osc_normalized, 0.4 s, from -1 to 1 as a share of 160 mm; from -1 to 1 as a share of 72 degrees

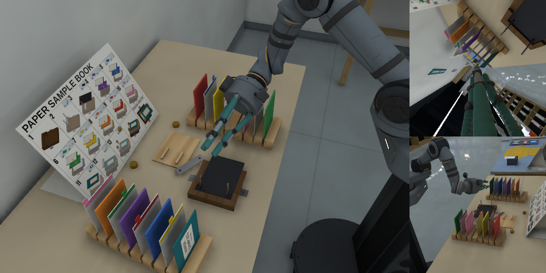R 579 136 205, 47 81 -36, -20 -30 -93, 23. Base. Camera 514 709 832, 9 -69 -72, -99 -13 0

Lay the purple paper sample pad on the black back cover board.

[0.468, 0.261, 0.065, -0.192, -0.116, 0.206, 0.64, 0.000, 0.000, 0.000]
